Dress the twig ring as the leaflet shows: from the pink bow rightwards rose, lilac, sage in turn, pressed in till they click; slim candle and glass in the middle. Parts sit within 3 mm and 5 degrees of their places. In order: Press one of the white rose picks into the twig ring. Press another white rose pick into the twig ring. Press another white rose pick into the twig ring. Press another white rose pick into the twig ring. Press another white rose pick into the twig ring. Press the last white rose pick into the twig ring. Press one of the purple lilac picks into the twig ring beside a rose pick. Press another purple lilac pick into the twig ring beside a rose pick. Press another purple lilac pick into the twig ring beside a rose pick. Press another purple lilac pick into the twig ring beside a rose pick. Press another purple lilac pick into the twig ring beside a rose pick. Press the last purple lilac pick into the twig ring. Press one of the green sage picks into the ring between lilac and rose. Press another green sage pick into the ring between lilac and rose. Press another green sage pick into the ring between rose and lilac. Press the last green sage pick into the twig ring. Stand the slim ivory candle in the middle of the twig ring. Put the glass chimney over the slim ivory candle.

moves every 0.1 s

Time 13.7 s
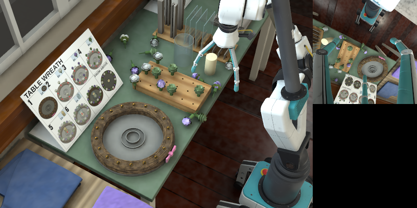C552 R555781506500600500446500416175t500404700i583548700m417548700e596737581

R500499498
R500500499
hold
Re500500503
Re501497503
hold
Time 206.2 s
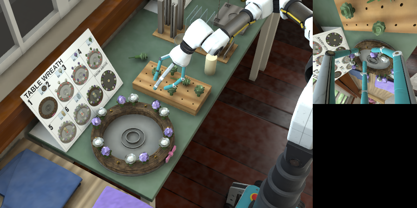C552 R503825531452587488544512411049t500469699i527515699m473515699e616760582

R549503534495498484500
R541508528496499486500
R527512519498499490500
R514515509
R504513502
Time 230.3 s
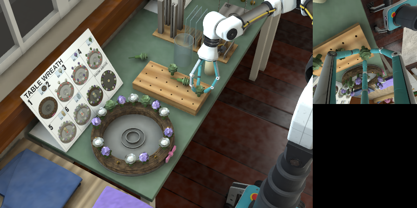C552 R542841537483593467509468406040t500475700i523514699m478513700e642760586

Rt500499500i497498501m499500500
Rt500501499i500499500m502499499
Rt500508498i492495498m511493497
Rt500515496i486492495m518490495
Ri485491495
Ri485491495m515490495
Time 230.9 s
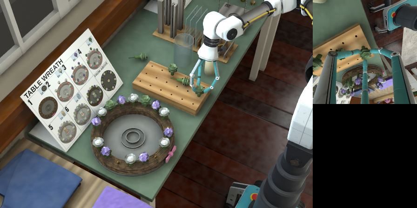C552 R542841537483593467509468406036t500477699i522513699m479513699e642760586

Rt500512497
hold
Ri485491495
R501497498
R501488498
R500476498
R499463497
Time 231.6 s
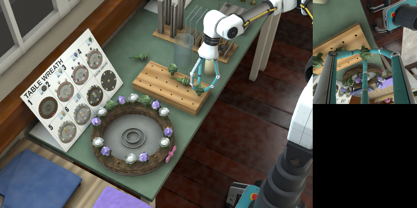C552 R543838537483593467509468406036t500477699i522513699m479513699e642758586

R497456494500501500500e500481503
R489457483500505499500
R479462471500510499500
R469470455500514499500
R462477446500516500500
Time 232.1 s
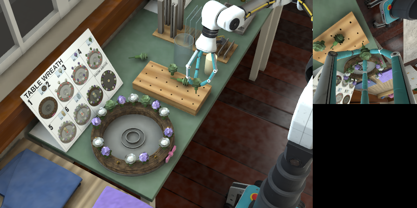C552 R536821529480593469500468405036t500477699i521513699m479512699e634753587

R458484440500517500500
R456490439500517500500e438504484
R457498440500517500500e439506480
R460506443500516501500e444510477
R467516452499514501500
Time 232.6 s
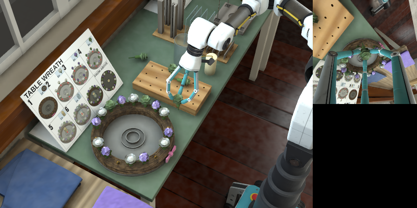C552 R518818506474593475478469408036t500477699i521513699m479512699e606755579

R476523464499511502500t500513497i483488494m518490494
R486525479t500514496i482487493m519489493
R494522490
R499514496i482488493m518489494
Rt500512497i485490495m514491496
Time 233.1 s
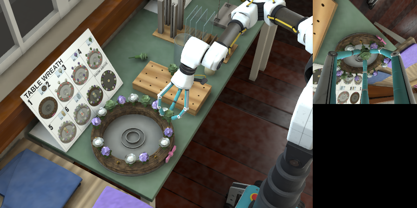C552 R509828494470593477467468411035t500477699i521512699m479512699e598763573

hold
R500499499
Rm515491495
Rt500514496i482488493m519489493
R500501499502500501500t500523492i472482488m529484488
R501504498504500502500t500524492i471481487m530483487
R501506497505500502500i470481487m530483488
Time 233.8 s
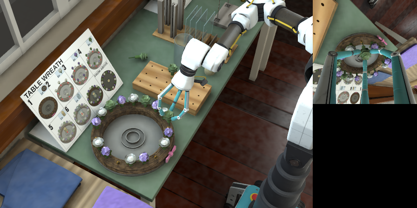C552 R509829495469593479467469411034t500478698i521513699m480512699e598763573

R501506498504500502500
R501506499
R501506499
R501506498
R500506498
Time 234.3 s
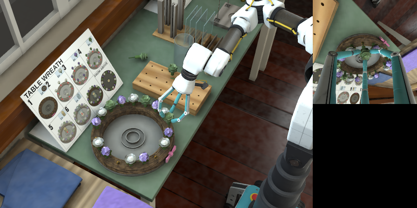C552 R509832495468593482468471410034t500478698i521513699m480512699e598765572

R500506498
R501506499
R501506499
R501507499
R500507499
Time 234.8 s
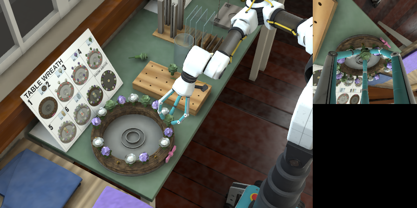C552 R509835495467593482468471410034t500478698i521513699m480512699e598767572

R500506499i470480487
R501506499
R501506499
R501506499
R500506499
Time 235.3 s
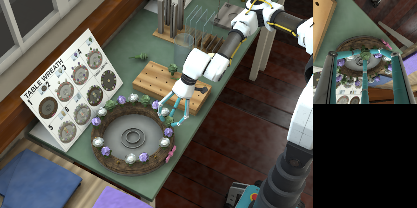C552 R509838495467593482468471410034t500478698i521513699m480512699e598769572

R501506499
R501506498
R501507498t500525492i468478485m532482487
R501509498t500528490i465475482m536479484
R501511498t500531489i461473480m540477481
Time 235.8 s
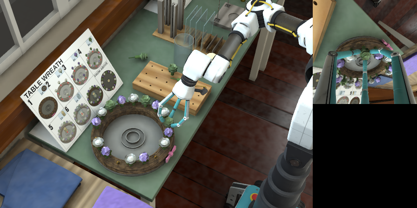C552 R509840495467592482468471410034t500478698i521513698m480512699e599770571

R501511499t500533487i459472478m542476479
R501511498t500534487i459475480m542475479
R500500499500500500500
R500499498500500499500
hold
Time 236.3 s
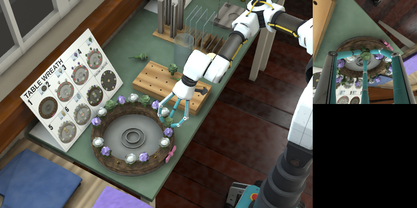C552 R509840495466592482469470410034t500479698i520514698m480513698e599770571

hold
hold
hold
R501500498501500499500t500524492i470482488m530482488
Rt500507498i491494497m509495497
R501500498t500499500i501500500m499500500
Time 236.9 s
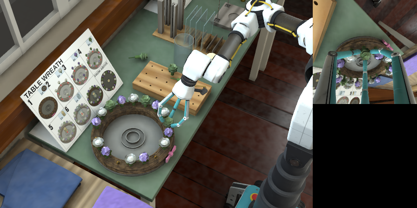C552 R509840495467593482468471410035t500478698i521514699m480513699e598770571

Rt500499500i501500500m499500500
Rt500498500i501501500m499500500
Ri501500500
Rm500501500
R501499498
R502496499
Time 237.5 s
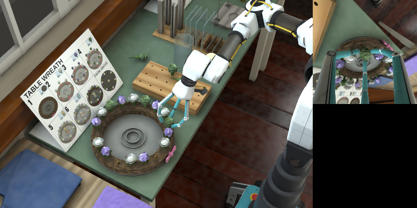C552 R509840495467593482468472410040t500475698i523515699m477514699e598770571

R504488501m501500500
R506479506500502500500
R509474518501506499500t500499500m500499500
R511474532503512498500t500496501i503501501m497501501
R511481547504517497500t500495501m496501501
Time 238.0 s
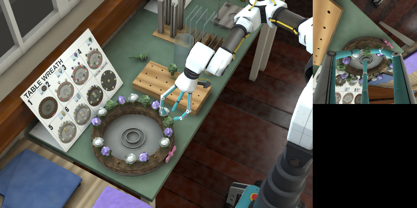C552 R512833501467593485462473412042t500474698i523515699m477514699e602765575

R510486559505521498500t500496501i503501500
R510492567505522498500i502500500
R510494570505522499500t500499500e533489515
R509494571505522499500t500499500e533488514
R509494571505522500500e531489512
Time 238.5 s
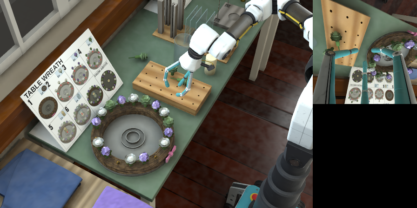C552 R517829531468595502435480427049t500469699i527515699m474515700e615760581

R509494569505522501500
R508496565505521501500
R506499556505519502500
R504504544504515502500
R500509529503510501500
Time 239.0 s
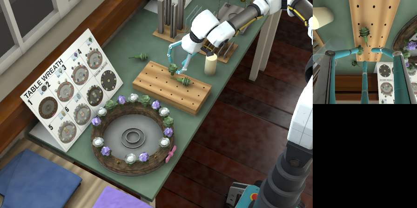C552 R520828560469593518416482449049t500469699i527515699m474515700e626759584

R498512517
R497509507
hold
hold
hold
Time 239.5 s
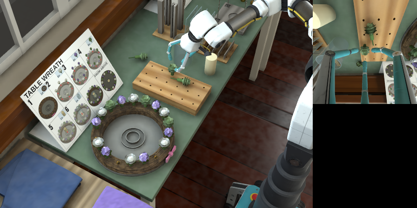C552 R519831565470593521414483452049t500469699i527515699m474515700e626760584

R497506500
R494514503500500501500
R491520505
R491520505500499502500
R492517503e498506498
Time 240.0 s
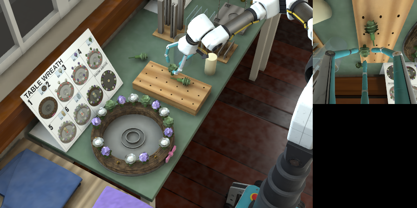C552 R517838567469593520414482452049t500469699i527515699m474515700e625763583

R495513502t500502500i498499500m503498500
R497507501t500504500i496498500m505497500
Rt500504500i496498500
Rt500504500i496498500m505497500
Rt500504500i496498500m505497500
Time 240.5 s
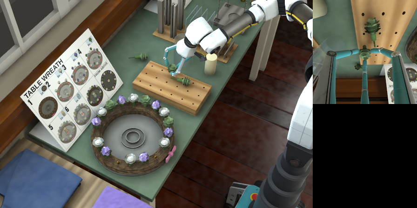C552 R515841568468592520415481451039t500474699i523513700m479512700e624764583

Rt500499500i496498500m501500500
Rt500503499i495497499m506497498
Rt500511497i487492496m514492495
Rt500514497i485491495m517490494
hold
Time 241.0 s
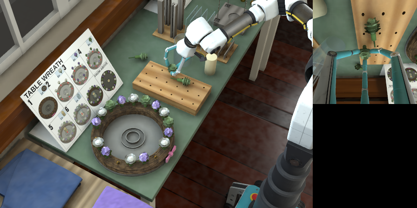C552 R515841568468592520415481451035t500475699i521513700m481511699e624764583

Ri485491495
Rt500511497
R500497498i485490495
R500486498
R500472498
R500455495
R500446488500501499500
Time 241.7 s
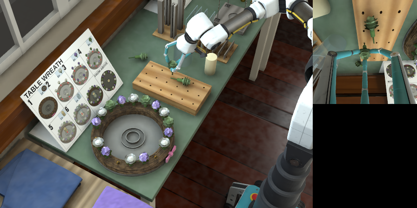C552 R515834567467592520415481451035t500475699i521513699m481511699e625761584

R496445470500503499500e481479499
R492452449500506499500e467481494
R488461432500508499500
R487469423500508499500
R487478418500508499500
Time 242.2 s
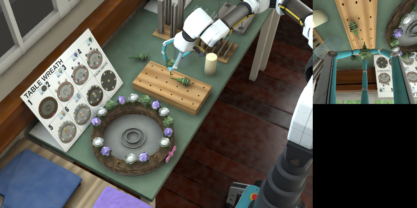C552 R512814546470593522411481459035t500476699i521513699m481511699e609754580

R486484416500507500500e438497468
R486490415500507500500e437497462
R486494415500507500500e439496457
R487498415500507500500e441487453
R487501414500507500500e442477446
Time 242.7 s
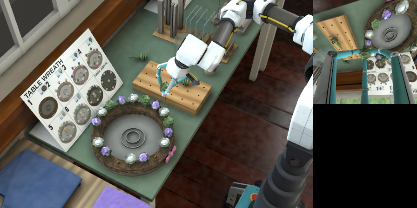C552 R505810509473593526407481469035t500476699i521513699m481511699e580752562

R487506415500507500500e447476443
R487512416500507500500e451489436
R487518419499507500500i485489494m515491495e458492435
R488524423499507501500e464496434
R490528435500506501500t500512497i484489494m516491495e473502442
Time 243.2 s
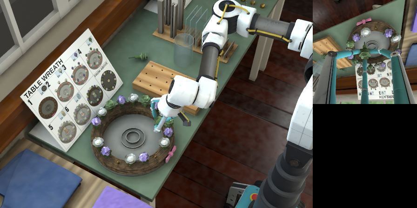C552 R499816473476593529404482480035t500475699i521512699m481511699e558745533

R492531449500504501500t500514496i482488493m518489494
R495530468t500516495i479486492m520488492
R498525484499501501500t500511497i485490495m514491495
R500516494
hold
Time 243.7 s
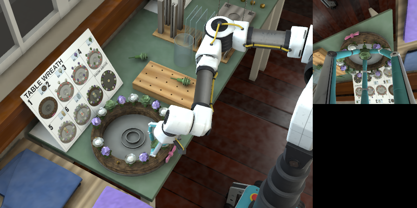C552 R496828459477593530403481484035t500475699i521512699m481511699e553750520

hold
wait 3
R501499500
hold
R501500500
hold
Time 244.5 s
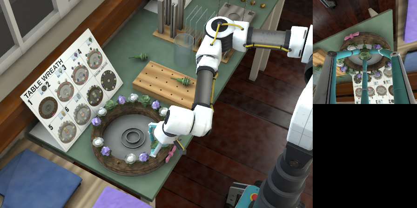C552 R496829459477593530403481484035t500475699i521512699m481511699e553751520

hold
hold
Rt500514496i482487493m518490494
R500501500t500523493i472481488m528484489
R499503501t500524492i470480487m529483488
R499505501i470480486
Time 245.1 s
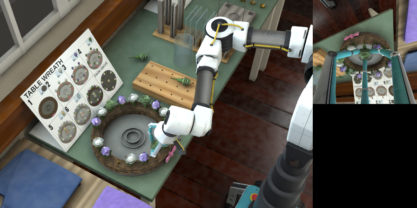C552 R496829460477593530403481484034t500476699i521512699m482511699e553751520

R499506500
R500506499
R501506499
R501506499
R500506499
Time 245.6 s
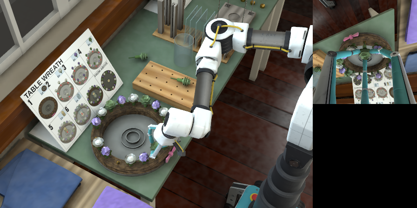C552 R496832460477593530403481484034t500476698i521512699m482511699e553753520

R500507499t500525492i468479485m531481486
R501509499t500528490i464476482m536479483
R501511499t500531489i461473479m540476480
R501513499t500532488i459471478m542474478
R500500499500500500500t500532488i459474479m543474478
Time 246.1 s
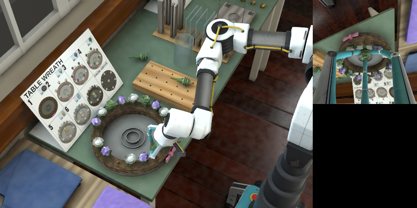C552 R496833460476592530403480484033t500478697i519514699m481512699e553753520

R500499499500500499500
hold
hold
hold
hold
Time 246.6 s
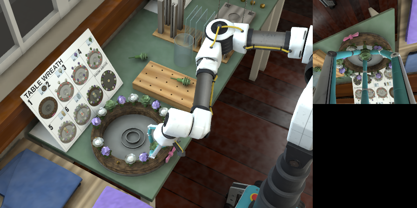C552 R496832460477592530403481484033t500478697i519515699m481511699e553753520

R501496499
R501493499
R501489499t500528490i463474481m539477480
R501488499t500521494i472479488m531482487
hold
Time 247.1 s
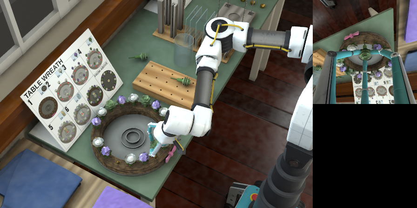C552 R496829460476592530403481484033t500477697i519514699m481511699e553752520

hold
Rt500523493i471481487m531483487
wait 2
R501500499
R501502498501500501500
R501505498502500503500
R501506498502500503500
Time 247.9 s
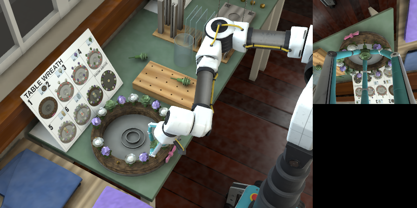C552 R496830460476592531403480483033t500477698i519514699m481511699e553752520

R501506499502500503500
R501506499
R500507499
R500507499
R500506499
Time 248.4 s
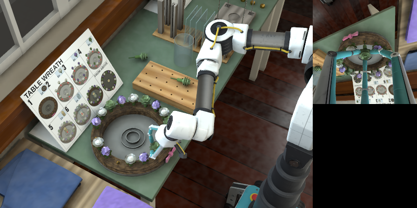C552 R496833460473591532404478483033t500477698i519514699m481511699e553754519

R501506499
R501506499m530482487
R501506499
hold
hold
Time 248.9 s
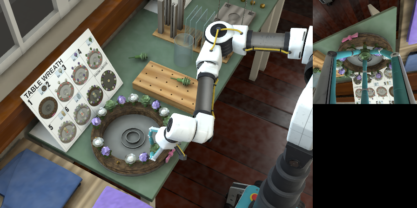C552 R496836460473591532404478483033t500477698i519514699m480511699e553755519

hold
hold
R500501499
R500503499
R501505499
R501506499
